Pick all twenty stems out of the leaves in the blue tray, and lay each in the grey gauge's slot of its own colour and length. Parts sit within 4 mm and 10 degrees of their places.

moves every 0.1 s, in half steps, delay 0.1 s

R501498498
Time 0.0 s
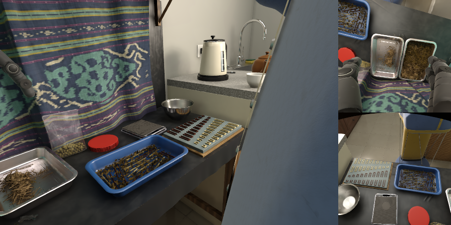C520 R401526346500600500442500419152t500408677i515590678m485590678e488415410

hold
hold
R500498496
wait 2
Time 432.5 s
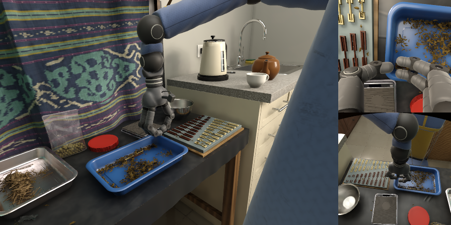C520 R489582415505600496430500428004t500486659i515513661m485513661e576457451

R439514445492498494500e414492460
R458508462494498495500e441486469
R479502481e470496484
R492500491
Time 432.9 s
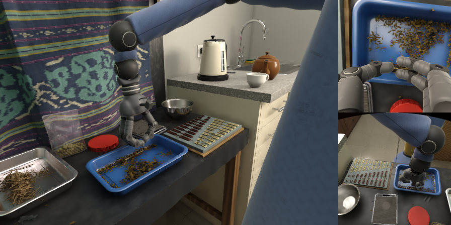C520 R473585401513599489432500427004t500486659i515513661m485513661e557456443

hold
hold
hold
hold
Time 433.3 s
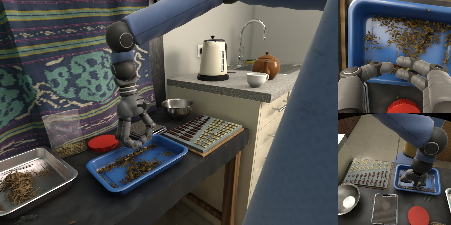C520 R472586401513598488432500427004t500486659i515513661m485513661e556456442

hold
hold
hold
hold
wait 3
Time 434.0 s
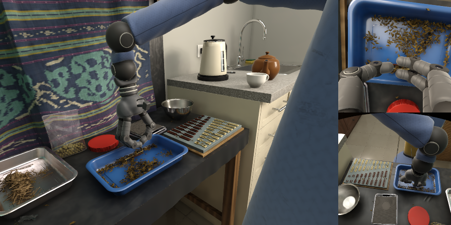C520 R472586401512598488432500427004t500486659i515513661m485513661e556456442

hold
hold
hold
hold
hold
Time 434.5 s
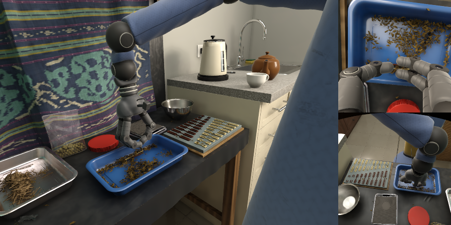C520 R472586401512598488432500427004t500486659i515513661m485513661e556456442

hold
R498508499
R498520499
R498536499
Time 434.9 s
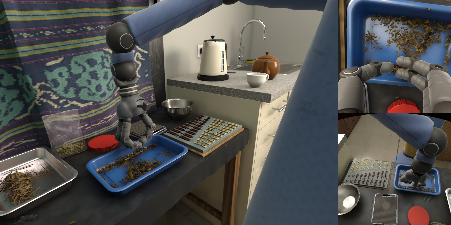C520 R472587401512598488432500427004t500486659i515513661m485513661e556457442

R498542499503500500500
R498534499
R500520497
R500510497
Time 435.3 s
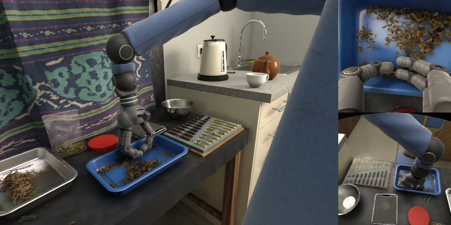C520 R472595401513599489432501427004t500486659i515513661m485513661e553462443

R500508497
hold
hold
Rt500499500
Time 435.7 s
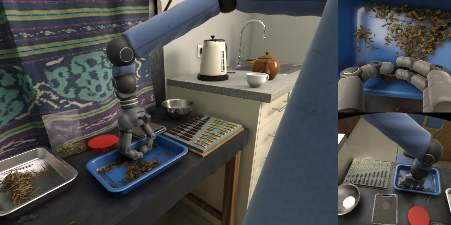C520 R472596401513599489432501427004t500487659i515513661m485513660e553463443

hold
hold
hold
hold
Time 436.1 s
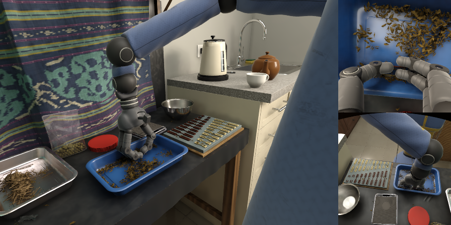C520 R472596401513599489432501427004t500486658i515513661m485513660e553464443

hold
hold
hold
hold
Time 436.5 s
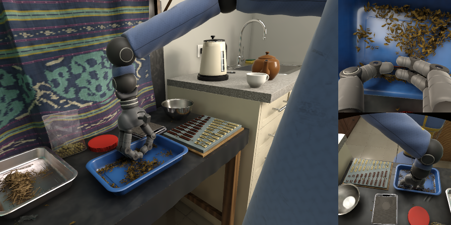C520 R472596401513599489432501427004t500486658i515513661m485513660e553464443

hold
Rt500499501
hold
R501500498
R504500498
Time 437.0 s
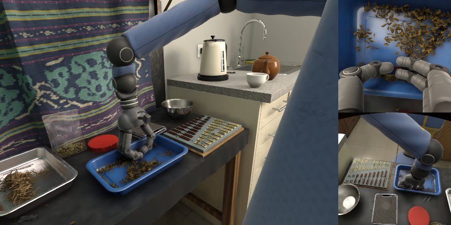C520 R472596401513599489432501427004t500486658i515513661m485513660e553464443

R508498496
R515498494e509498505
R527500491e518498509
R537500488e526500513
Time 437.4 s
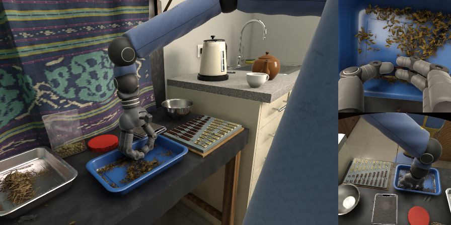C520 R473596401513599489432501427004t500486658i515513661m485513660e554463443

R540498488e527504514
R539498490e527502514
R530500491e521504512
R521500493e517500508
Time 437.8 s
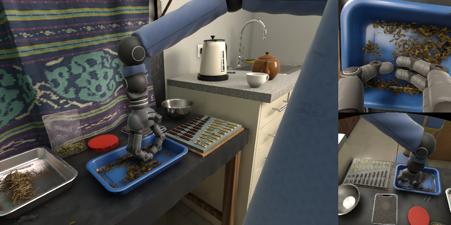C520 R480596399512599489432501427004t500486659i515513661m485513660e560462446

R506500499
R492498507t500499502
R488498509
R491496505
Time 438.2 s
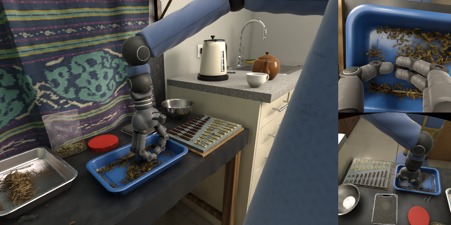C520 R483596399512599489432501427004t500486659i515513661m485513660e562462446

R497484500
R498472499500496500500
R495466493500474503500t500500499
R491468488503448505500t500501499
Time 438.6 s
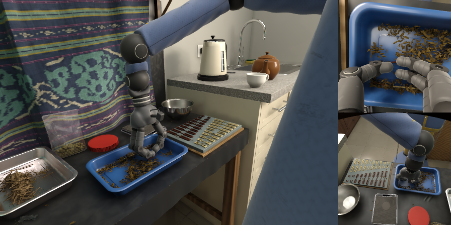C520 R482594400513599489432501426005t500485660i515513661m485513660e562460446

R488478486505428507500e468448470
R486486486504416508500
R485490483502412507500
R487490484501410508500e483464479
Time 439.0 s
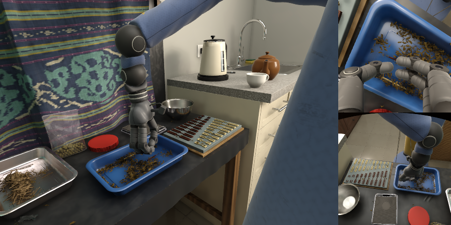C520 R480589398511599497474500403004t500486659i515513661m485513660e556450441

R487490487500412510500e494462482
R488490486497412510500e501468488
R488490486495418509500e505480494
R489492489495430506500e507484498
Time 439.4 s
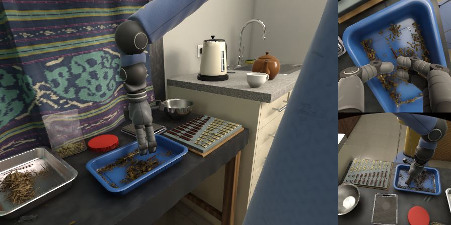C520 R477587395505600502538501407004t500486659i515513661m485513660e554442436

R492494491496448505500
R495494493498466503500
R498496496499484502500
hold
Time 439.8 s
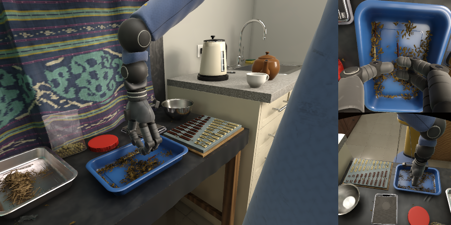C520 R475586394500600501571500430004t500486659i515513661m485513660e555439435

hold
R512508504500496500500
R525520510500492500500
R531538512499490502500
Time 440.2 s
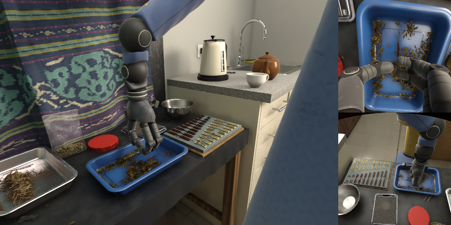C520 R476587394500600501574500432004t500486659i515513661m485513660e555439436

R525548510499490502500e509532517
R515540504
R504524501
R500510497
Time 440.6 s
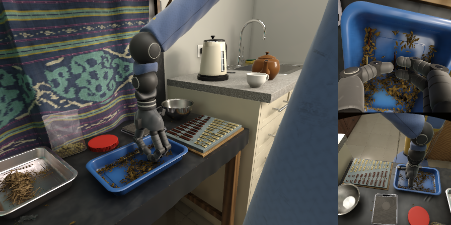C520 R481596396499600500578500437004t500486659i515513661m485513660e558444439

R500504497
hold
Rt500504500i500495500m500496500
Rt500505500m500495500
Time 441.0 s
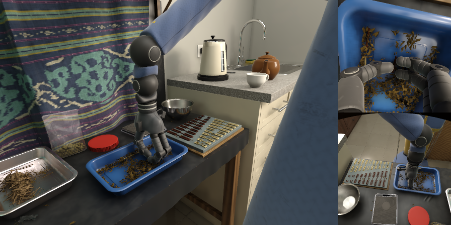C520 R481597396499600500578500437004t500486659i515512660m485513660e557446440

Ri500495500m500495500
Rt500504500i500495500m500495500
Rt500501499i500499499m500499499
Rt500503498i500497498m500497498
